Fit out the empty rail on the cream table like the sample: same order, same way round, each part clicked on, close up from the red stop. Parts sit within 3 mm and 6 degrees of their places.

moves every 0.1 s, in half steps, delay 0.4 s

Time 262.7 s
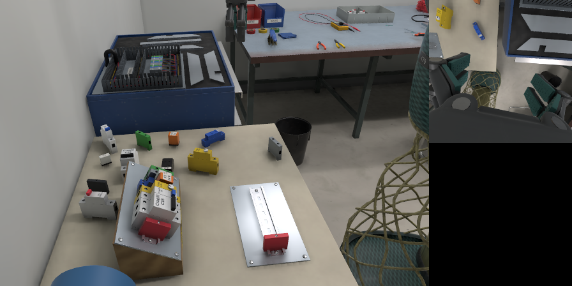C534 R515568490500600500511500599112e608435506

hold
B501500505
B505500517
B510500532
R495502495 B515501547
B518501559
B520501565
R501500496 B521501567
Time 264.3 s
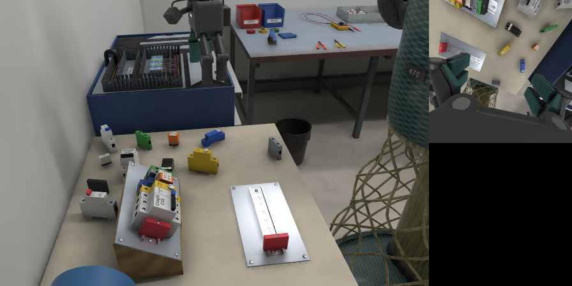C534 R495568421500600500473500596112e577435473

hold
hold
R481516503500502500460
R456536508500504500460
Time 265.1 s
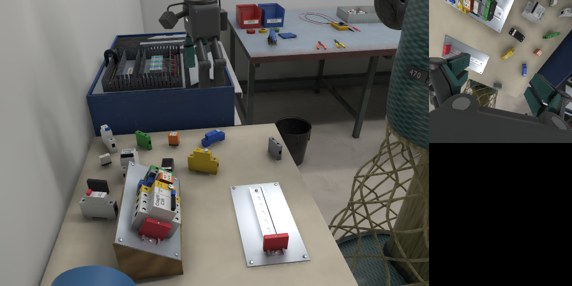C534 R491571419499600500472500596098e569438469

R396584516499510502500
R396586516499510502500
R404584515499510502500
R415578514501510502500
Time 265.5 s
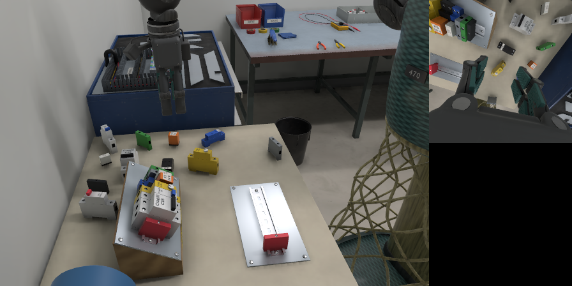C534 R472586421501600500479500598061e555449466

R445562510
R474544503499504502500
R494520500
hold
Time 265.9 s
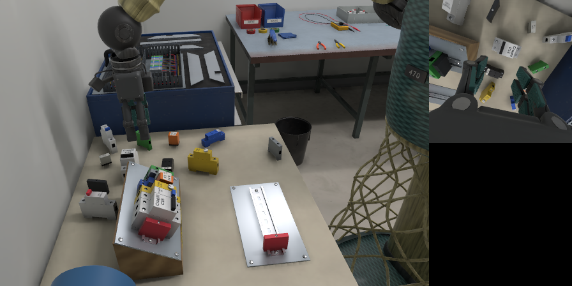C534 R450605425501600500487500599061e536468463

R500498500
hold
hold
hold
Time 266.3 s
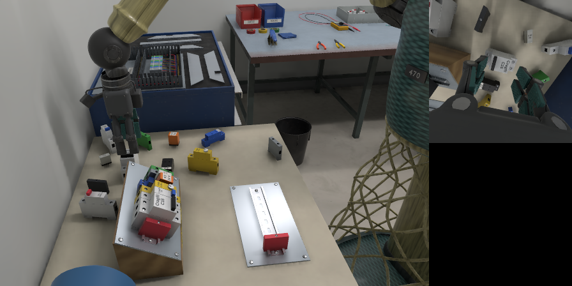C534 R445613426501600500489500599061e529478462

R501498498
R501498496
hold
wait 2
R501510498
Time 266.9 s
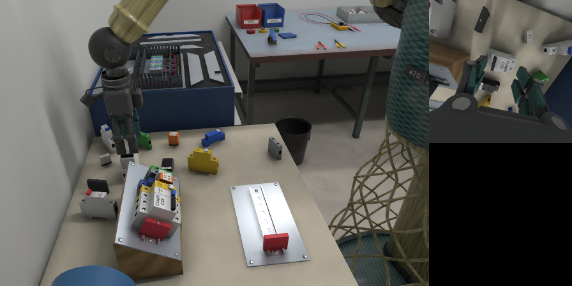C534 R445613425500600500489500599061e529477462

R499524496
R499536498
R501540498
R502534499
R502524501500500500472
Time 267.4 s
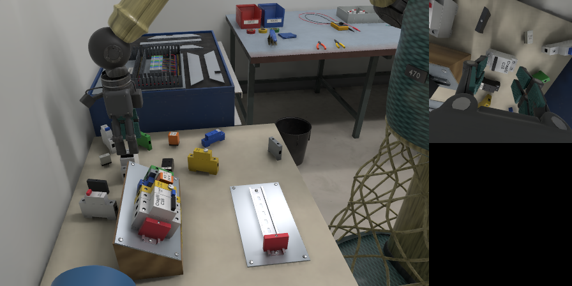C534 R445613425500600500489500599061e529478462

R502514501
hold
hold
hold
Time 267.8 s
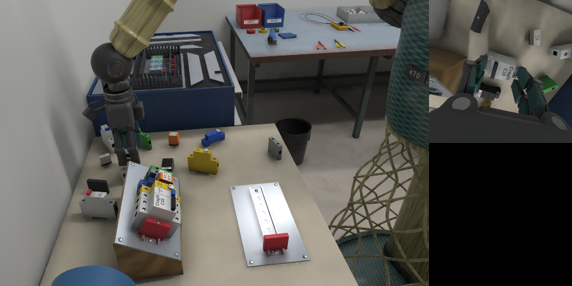C534 R445622425500600500489500599061e526483460

hold
R501474498
R501444496500498500500
R506406493499496502500
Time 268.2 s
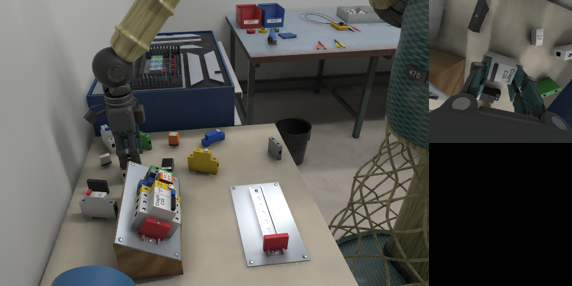C534 R445623425500600500489500599044e525484460

R515382492500492500500
R530376481500484500500
R548392470500474500500
R569428453500462500500e547444509
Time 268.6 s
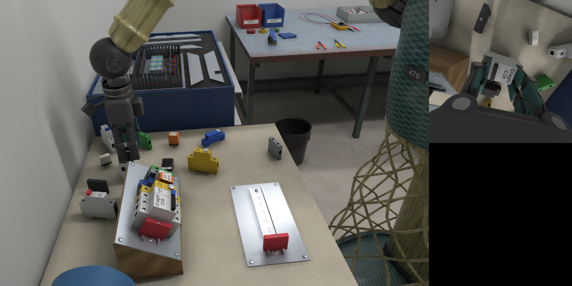C534 R445612424500600500488500599044e529477461

R587466441501452498500e538458505
R599498435501446498500e531470494
R605514430500442500500e526478489
R610520427500440500500
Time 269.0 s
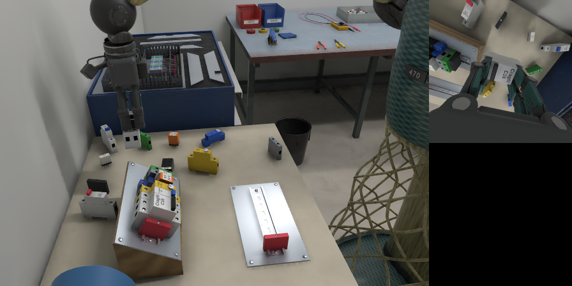C534 R453591419499600500473500596044e538465463

R610520427501440498500
R609520429499440498500
R607520428498440499500
R607520428498442499500
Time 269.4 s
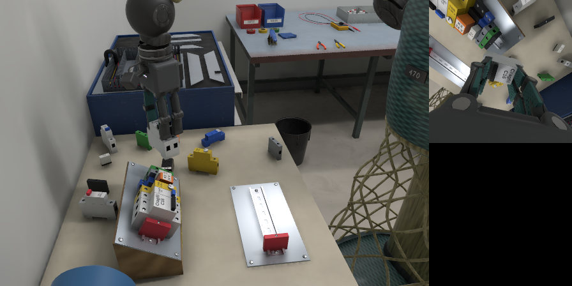C534 R475592405499600500436499577044e546457462

R609522429501442498500
R607530430501442498500
R599540435498444499500
R579560447498456499500
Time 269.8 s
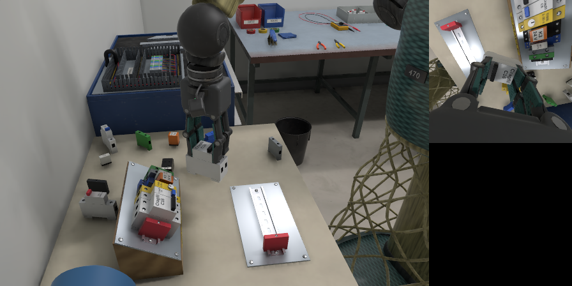C534 R499596389499600500409499541044e551455457

R556574464498470499500
R531570480499484498500
R510550494
R499524502500500500500
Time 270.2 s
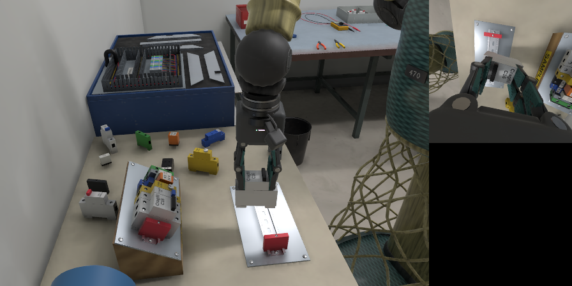C534 R521604375499600500400499500044e554456448

R499504502
hold
hold
R503506490
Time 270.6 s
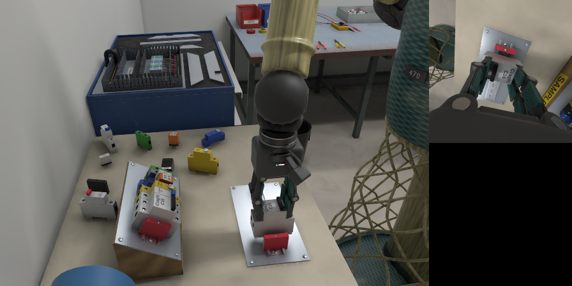C534 R526618371500600500401500490044e552464439

R505512481
R504514485
R502512492
R500510500
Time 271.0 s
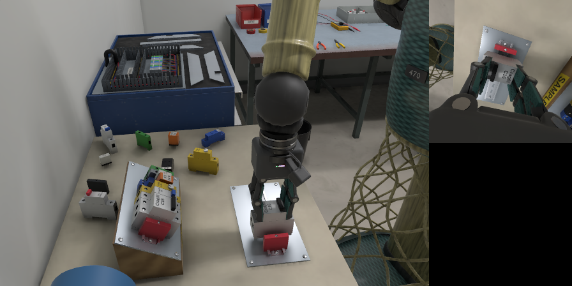C534 R526618371500600500401500490044e552464439

R500512500
R500514500
R501520498
R500524500
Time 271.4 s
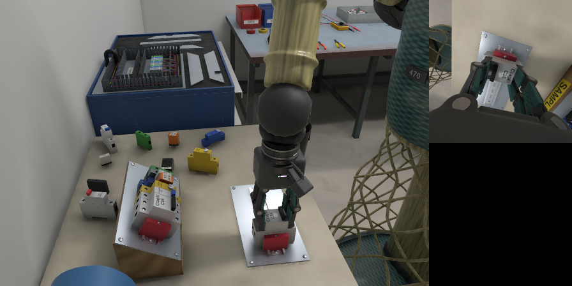C534 R527621368500600501401500490044e552467435

R500526500
hold
hold
R501512498
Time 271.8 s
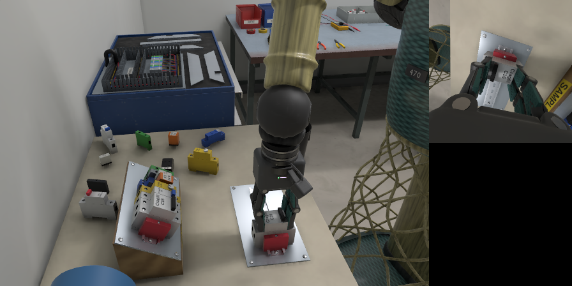C534 R527622368500600500401500490044e551468434

R501498498
R501496498
hold
hold
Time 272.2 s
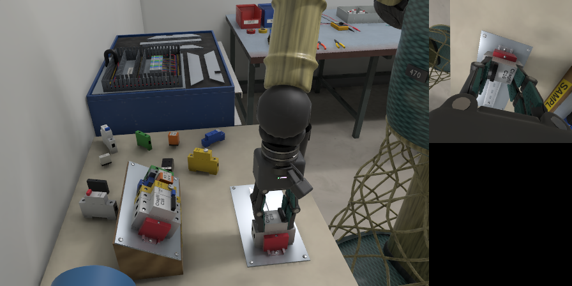C534 R527622368500600500401500490044e552468434

R502498501
hold
hold
hold
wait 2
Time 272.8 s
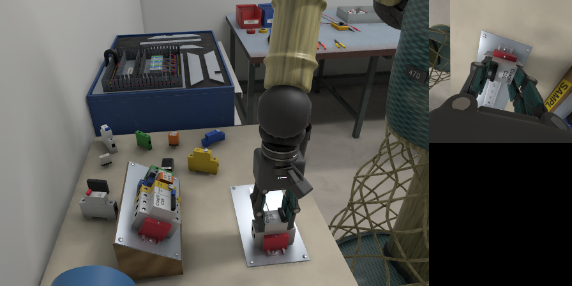C534 R527622368500600500401500490044e552467434

hold
hold
R500500500500500500513
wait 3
R502494501
R500470500
R495446505
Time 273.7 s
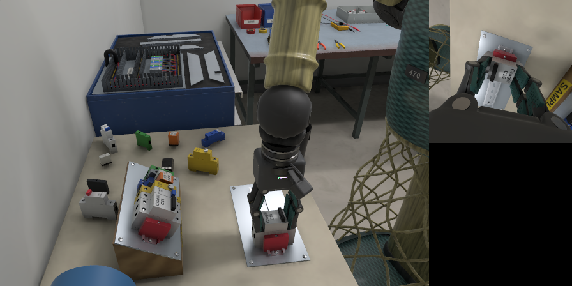C534 R527622368500600500401500490058e552467434

R472436525500508500500
R447442549500516500504
R422462571499524498500
R406484582501528498500
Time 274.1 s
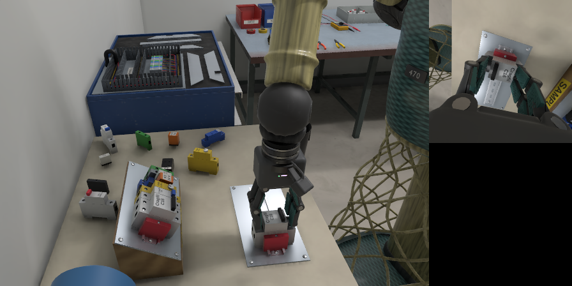C534 R527620368500600500401500490058e552466436

R400496588500528500500
R401500586500530500500
R403502587502530501500
R400502588502530501500
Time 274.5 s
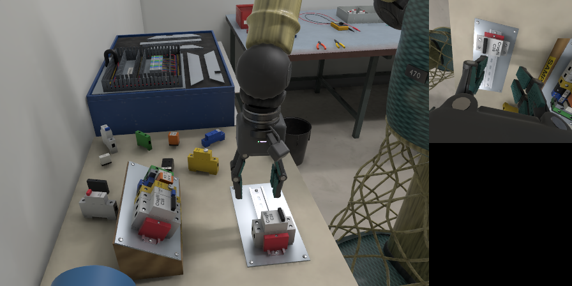C534 R517608378500600500400500501062e551459449

R401502586501530502500
R403500587501530502500
R403500587502528501500
R401502586500528500500e464526552
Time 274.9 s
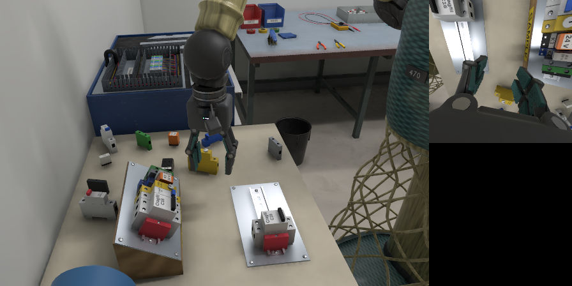C534 R495607397501600500403501523062e543461461

R401502586499530502500e466528548
R401502586501530502500e467530543
R401500584502530501500e469534537
R401502584502530501500e467538534
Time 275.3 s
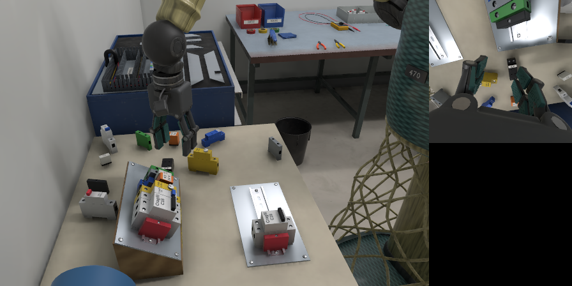C534 R473607416501600500410500544062e536464472

R401502586501530502500
R403504585499528502500
R411506579499526502500
R426512564501522502500
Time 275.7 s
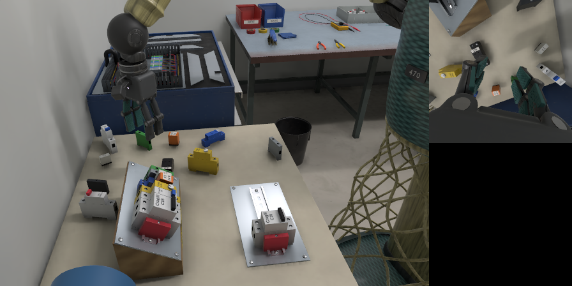C534 R451608435501600500422501563062e528472483

R454520539502514501500
R479522515502506501500
R495514503501502502500
hold
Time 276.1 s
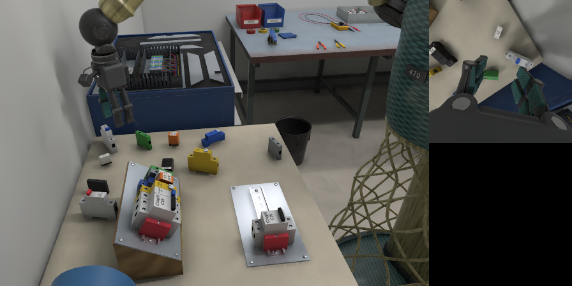C534 R428609455501600499440501580062e519484492

hold
hold
R501512498
R500524500
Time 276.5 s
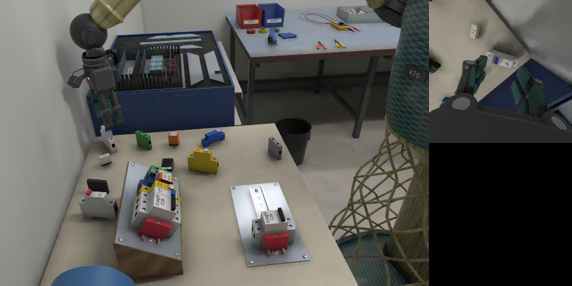C534 R423613459501600500444500583062e517487492

R500536500
R500538500
R501532498
R501524498500500500472
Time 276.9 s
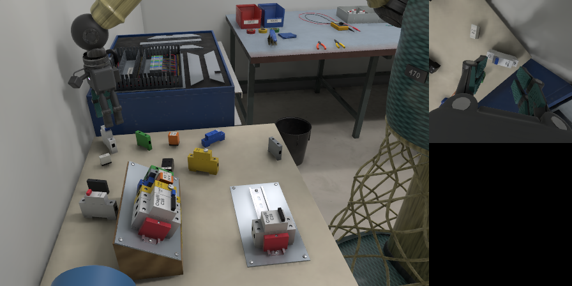C534 R423614459500600500444500583062e517488491

R502512499
hold
hold
R500498500
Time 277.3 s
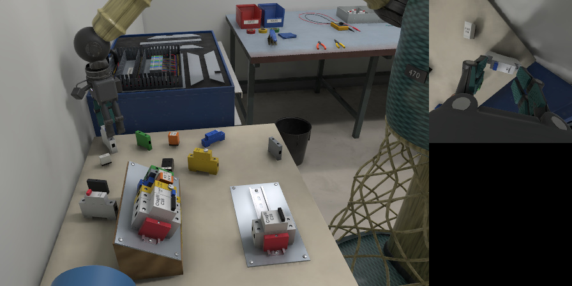C534 R423621459500600500443500582062e515492490

hold
hold
hold
hold
